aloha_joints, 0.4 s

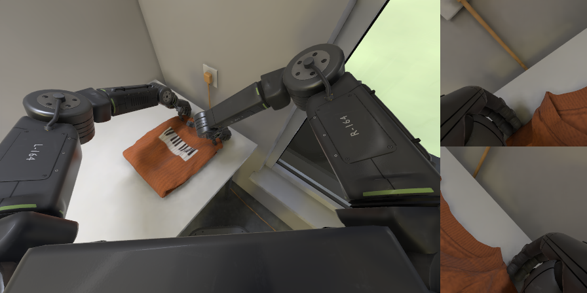R joints 100 2 -129 92 -109 71 -46, 513 -15 797, -6 5 -100, 79 -60 -8, 31, tips 13 18 104, 17 61 105, 3 61 106, -11 61 102, -23 63 92. L joints 88 24 -118 59 104 -32 -1, 667 143 797, -7 4 -100, -84 53 8, 30, tips 13 -18 104, 18 -61 105, 3 -61 105, -10 -62 102, -23 -63 92. Torso joints 668. Base. Head -3 56. Camera 126 -3 1326, 55 -3 -83, -5 -100 0
[1.528, 0.423, -2.056, 1.024, 1.815, -0.556, -0.009, 0.38, 0.013, -0.018, 0.104, 0.018, -0.061, 0.105, 0.003, -0.061, 0.105, -0.010, -0.062, 0.102, -0.023, -0.063, 0.092, 1.737, 0.039, -2.259, 1.602, -1.902, 1.243, -0.795, 0.38, 0.013, 0.018, 0.104, 0.017, 0.061, 0.105, 0.003, 0.061, 0.106, -0.011, 0.061, 0.102, -0.023, 0.063, 0.092, 0.668, 0.000, 0.000, 0.000, -0.052, 0.979]

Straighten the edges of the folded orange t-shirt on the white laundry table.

[1.520, 0.423, -2.056, 1.022, 1.811, -0.549, -0.009, 0.38, 0.013, -0.017, 0.104, 0.018, -0.060, 0.105, 0.003, -0.061, 0.105, -0.010, -0.062, 0.102, -0.023, -0.063, 0.092, 1.731, 0.036, -2.262, 1.597, -1.906, 1.241, -0.793, 0.39, 0.013, 0.018, 0.104, 0.017, 0.062, 0.105, 0.003, 0.062, 0.105, -0.011, 0.061, 0.102, -0.023, 0.063, 0.092, 0.668, 0.000, 0.000, 0.000, -0.052, 0.979]
